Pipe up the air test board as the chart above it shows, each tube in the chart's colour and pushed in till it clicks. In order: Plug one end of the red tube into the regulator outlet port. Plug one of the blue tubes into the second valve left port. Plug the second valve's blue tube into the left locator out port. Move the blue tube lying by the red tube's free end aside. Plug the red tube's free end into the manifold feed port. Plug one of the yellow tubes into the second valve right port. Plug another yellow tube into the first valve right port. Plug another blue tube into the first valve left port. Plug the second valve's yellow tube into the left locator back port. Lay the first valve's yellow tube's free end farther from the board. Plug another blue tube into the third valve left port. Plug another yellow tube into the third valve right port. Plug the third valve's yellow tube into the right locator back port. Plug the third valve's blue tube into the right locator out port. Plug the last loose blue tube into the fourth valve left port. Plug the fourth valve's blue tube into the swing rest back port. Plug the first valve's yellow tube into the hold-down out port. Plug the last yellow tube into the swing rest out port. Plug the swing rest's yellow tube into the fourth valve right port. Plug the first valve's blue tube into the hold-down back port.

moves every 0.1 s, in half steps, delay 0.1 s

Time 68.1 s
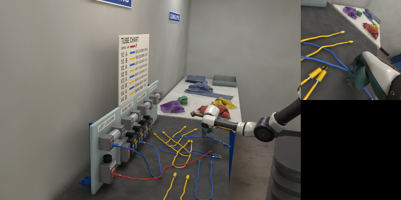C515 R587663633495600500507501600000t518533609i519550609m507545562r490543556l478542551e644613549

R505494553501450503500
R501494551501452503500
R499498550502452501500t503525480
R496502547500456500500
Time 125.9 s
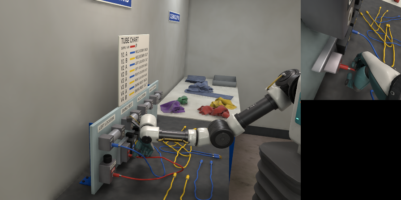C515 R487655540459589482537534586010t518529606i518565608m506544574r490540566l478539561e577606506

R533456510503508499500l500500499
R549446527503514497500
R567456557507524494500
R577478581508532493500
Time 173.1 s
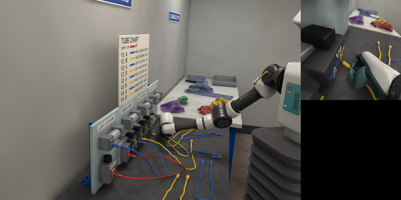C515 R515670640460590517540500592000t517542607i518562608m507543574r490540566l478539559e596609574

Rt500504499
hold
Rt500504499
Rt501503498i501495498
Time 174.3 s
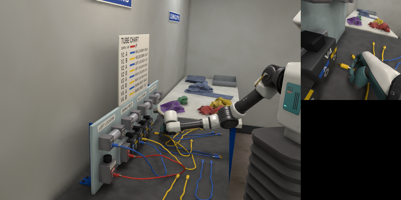C515 R522664636460590518540500592000t517544606i518561608m507543570r490541562l479540556e609612581

R516452474r500500501l500500501
R507466484m500500501
hold
R501496498
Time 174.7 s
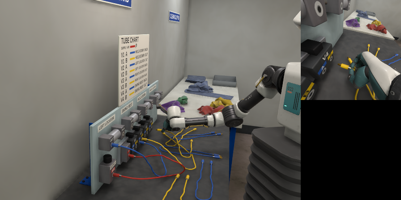C515 R524658633460590518540500592000t517544606i518561608m507543570r490541562l479540557e613612584

hold
hold
R492486474
R483476451502498501500
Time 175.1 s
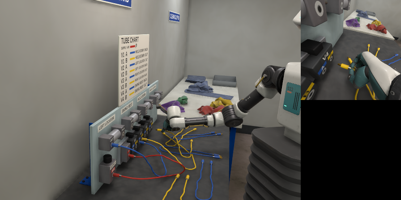C515 R523657630460590517540500592000t517544606i518561608m507543570r490541562l479540557e612612584

R474466422503496503500
R471462408503494503500
R471462399502494505500
R474464398502494505500
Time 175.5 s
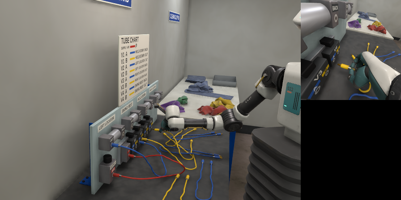C515 R517650612457588517536499593000t517544606i518561608m507543570r490541562l479540557e609617575

R477470395502494505500
R480474394502494505500
R482484391500494504500
R483492391500492504500
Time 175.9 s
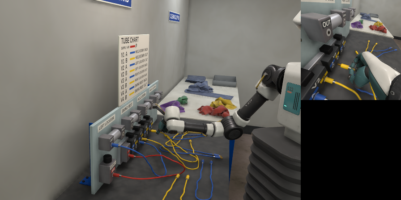C515 R513646594453587517533500594000t517544606i518561608m507543570r490541562l479540557e606622559

R485502392501492507500
R485514392501492507500
R483528398502490505500
R479538407500490504500
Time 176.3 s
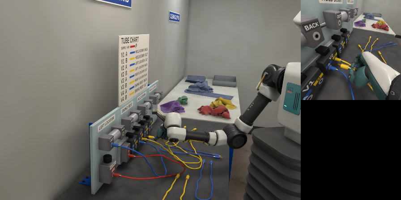C515 R509649573449585514527500596000t517544606i518561608m507543570r490541562l479540557e605625542

R470538440501494503500
R464530473501496503500
R471516496
R484508502499498502500
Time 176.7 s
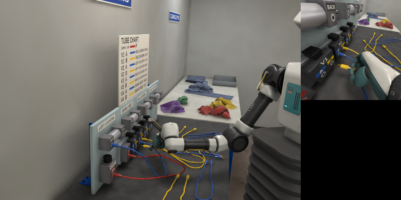C515 R503656565448584513524499597000t517544606i518561608m507543570r490541562l479540557e602624535

hold
R500496500
hold
R501496498
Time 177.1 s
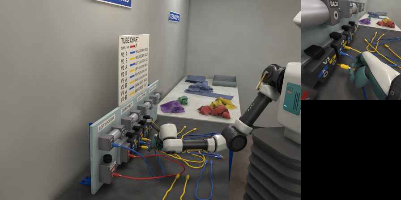C515 R502656565447584513523500597000t517544606i518561608m507543570r490541562l479540557e601623535

hold
hold
hold
hold
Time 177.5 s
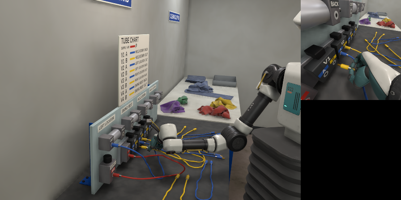C515 R502656565447584513523500597000t517544606i518561608m507543570r490541562l479540557e601623535

R492498503499508497500
R482498505498514495500
R480496504
R488498501499506497500
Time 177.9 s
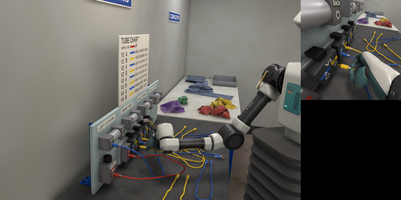C515 R499656566450585515529500596000t517544606i518561608m507543570r490541562l479540557e596620535

R493498501500502500500
R495496502
R495494502
R493494501
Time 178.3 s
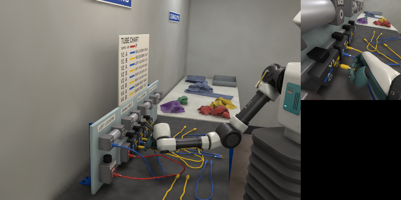C515 R497656567450585516530500595000t517544606i518561608m507543570r490541562l479540557e594619534

R495496502
R496496500
R496496500
hold
hold
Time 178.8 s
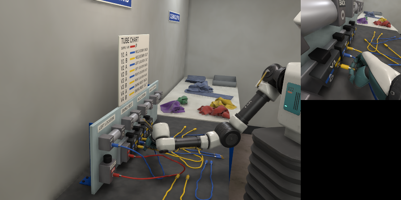C515 R497656567450585516530500595000t517544606i518561608m507543571r490541562l479540557e593618534

R492492499
R483490499
R476490500
R472492503
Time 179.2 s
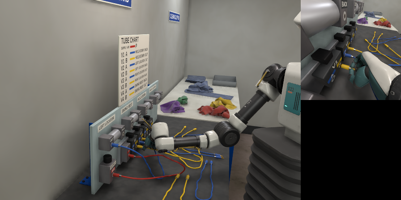C515 R495656567451585516531500595000t516544606i518561608m507543571r490541562l479540557e590617534

R474494504t502504498
R472494503t502505498i501494498
R479500502t502505497i501493497
R481500502
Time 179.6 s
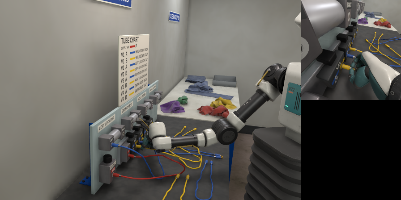C515 R493656568451586516531500595000t516544605i518562607m507543571r490541562l479540557e588615534

R480500504t502506497i501492497m500500499r500500499l500500499
R480500504
R488498501t503508496i502491497
R499496497
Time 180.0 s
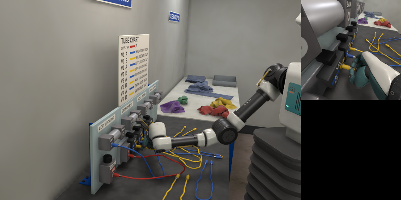C515 R493656568450585516531500595000t516544605i518562607m507543570r490541562l478540556e588615534

R506496496t503509495i502490496m500500499
R512496492
R512496492t502511494i501489495r499501499l501500499
Rt502511493i502488494m500501499
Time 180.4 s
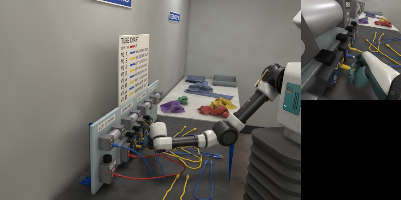C515 R494656567450585516530500595000t518544606i518561608m507543569r490541561l478540556e590617534

Rt502512493
Rt502512492i503487493r500500499
Rt502513491m500500499l500501499
Rt501510492i501488493
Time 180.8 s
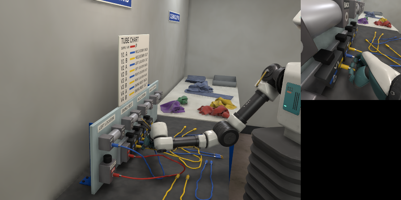C515 R494656567450585516530500595000t518544606i520561608m507544568r490541560l479540554e591617534

Rt500501497i499493496m500499502r500500502l500500502
R501498498t500490501i499500499m499500506r500498504l500499504
Rt500486501i499504500
R501494498t499486501i499506500m500500502r500499503
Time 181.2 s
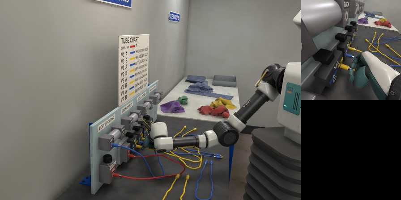C515 R494656567450585516530500595001t518536607i518561607m506544572r490540564l478540558e591617534

R501494498t500492500i499505500m500500502r500500502l500500502
Rt500498499i500501500
R502494501l501500501
R505486498
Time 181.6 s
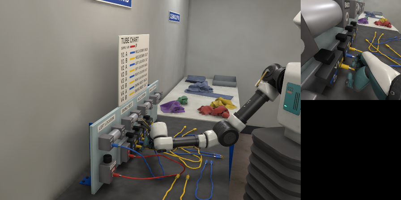C515 R494656567450585516530500595010t518529606i518565608m506544574r490540565l478540559e591617534

R512476497500498500500
R521466497498488495500
R530458502492474488500
R532460506491458481500
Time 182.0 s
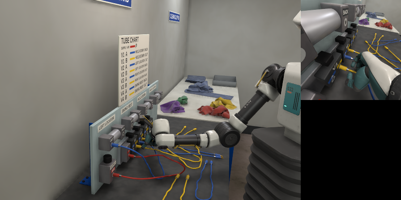C515 R497650567453588510522501597010t518529606i518565608m506544574r490540566l479540559e594619537

R530474507491444476500
R528488506494436475500
R524494504495434478500
R525496503497432479500
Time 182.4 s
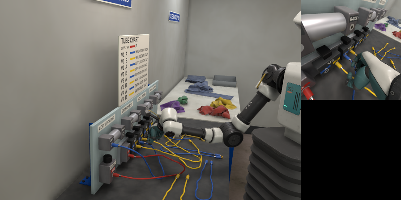C515 R503648568468594489482506598010t518529606i518565608m506544574r490540566l479540559e602623548

R528496502498432479500
R531494499500432480500
R534494498500432480500
R537494497500432480500
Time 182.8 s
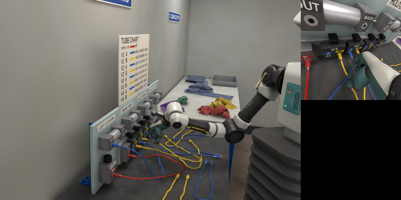C515 R511648567492597477436513576010t518529606i518565608m506544574r490540566l479540559e607622561

R538494498500432480500
R541494497499432482500
R546496496499432482500
R546496495499432482500
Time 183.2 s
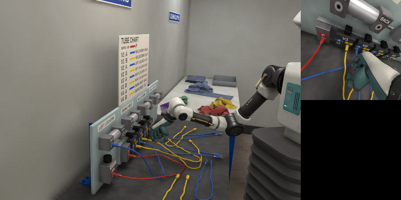C515 R519647567512597479413521545010t518529606i518565608m506544574r490540566l479540559e612618575

R548496495499432482500
R550498496497430483500
R552500497496430485500
R553500495493432486500
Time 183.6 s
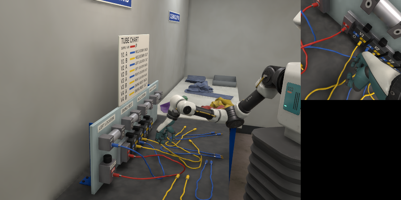C515 R530647567533594490406533494010t518529606i518565608m506544574r490540566l479540559e615611586

R556500497492432488500
R559502496491432487500
R563504498490432489500
R564506500487432490500
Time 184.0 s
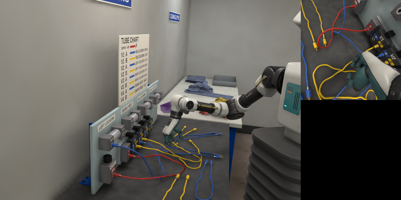C515 R543648567543590503422538451010t518529606i518565608m506544574r490540566l479540559e618604595

R567508502485432489500
R569508503483432490500
R571508504480434491500
R574506505479434493500
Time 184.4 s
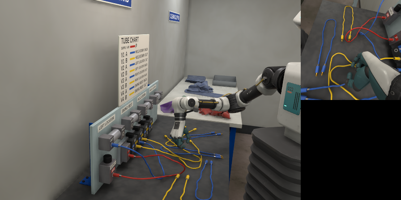C515 R557650568544589513456534417010t518529606i518565608m506544574r490540566l479540559e621596602

R576506506479434493500
R575504508476434494500
R575504508476434494500
R575504510474436495500
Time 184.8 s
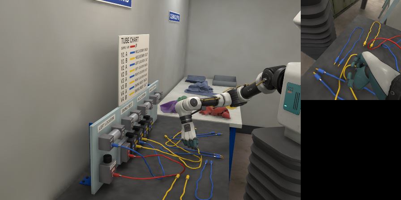C515 R572652570540590518500520402010t518529606i518565608m506544574r490540566l479540559e624590607

R576508511471436496500
R568516511473444497500
R558524509477456498500
R537526506483474499500
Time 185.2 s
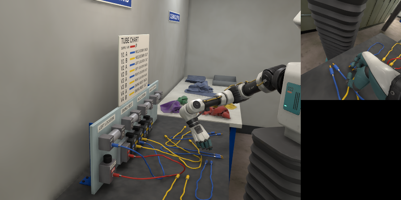C515 R583655572536592516532504405010t518529606i518565608m506544574r490540566l479540559e627588609

R521522503491488500500
R509514500
hold
R500500500500500500500
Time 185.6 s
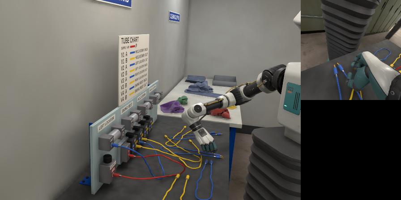C515 R586659572535593514537500407010t518529606i518565608m506544574r490540566l479540559e629589608

hold
hold
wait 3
R497498497
hold
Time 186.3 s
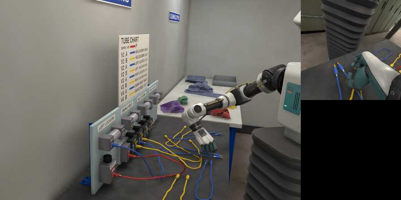C515 R586659573535593514537500407010t518529606i518565608m506544574r490540566l479540559e629590608

hold
hold
R512512499
R522526501
R528540502
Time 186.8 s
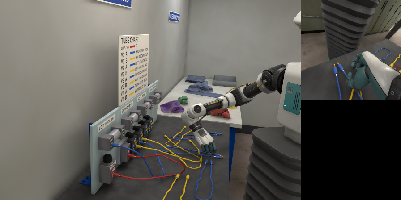C515 R588662573535593514537500407010t518529606i518565608m506544574r490540566l479540559e630591607

R522542501
R513536499
R504524500
R501510498
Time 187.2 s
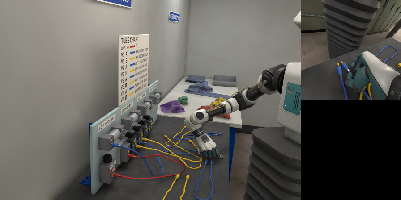C515 R591669573535593514537500407010t518529606i518565608m506544574r490540566l479540559e634597604

hold
R500498500
R501498503
hold
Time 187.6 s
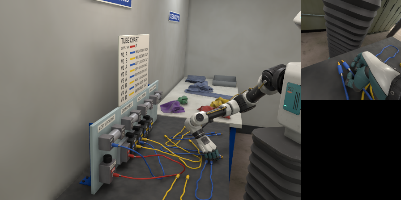C515 R591670574535593514537500407010t518529606i518565608m506544574r490540566l479540559e634598604

R500496500
hold
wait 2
Rt500504500i500495500
hold
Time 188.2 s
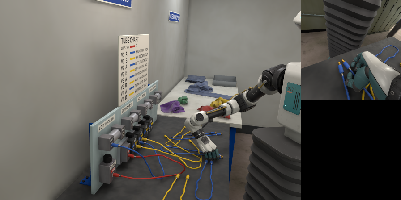C515 R591670574535593514537500407009t518530606i518564608m506544574r490540566l479540559e634597604

hold
Rt500502500i501495500
Ri501495500
Rt500498500i501495500
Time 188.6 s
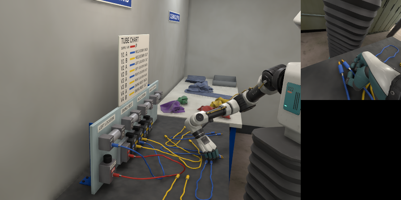C515 R591670574535593514537500407002t518534606i519558608m506544574r490540566l479540559e634597604

Rt499496500i500495500
Rt500501500i500498499
Rt501511496i502492495m500500498r500501499l500500498
Rt502521490i503485489m500500497r500500497
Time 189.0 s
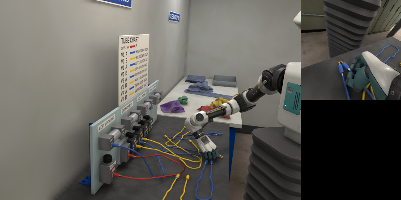C515 R591670574535593514537500407002t518532606i519555608m506544574r490540566l479540559e634597604

Rt503525484i504479483m500500497r500500497l500500497
Rt503520488i503482487m500500497r500500497
R501494498t502515492i502486491m500500497r500500497l501501498
R501486498t502513493i502487492m500500497r500500497l501501498
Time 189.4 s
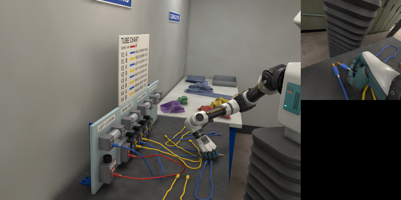C515 R591670574535593514537500407000t517538605i519553607m506544570r490540562l479540556e634597604

R501472498t502514492m500500497r500500497l501501498
R498456499i503486491m500500497r500501497l500500498
R499454497m500500497l500500498
R499466497m500500497r500501498l500500498
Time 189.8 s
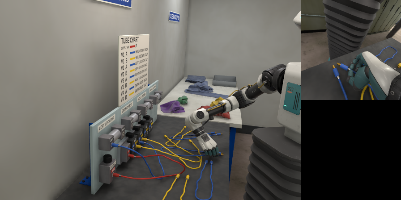C515 R591663574535593514538500407000t517538606i519553607m506544566r490541558l479541553e631587609

R499484497l500501498
R499492497m500501498r500501499
hold
Rr499501499
